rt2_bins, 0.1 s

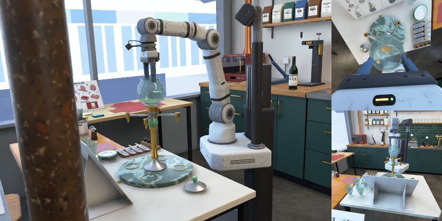R 450 244 438, 0 0 -100, 28 -96 0, 80. Base. Camera 496 1560 557, -8 -98 -20, -99 9 -5

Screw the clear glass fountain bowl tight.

0 127 128 128 128 128 88 82 128 128 128
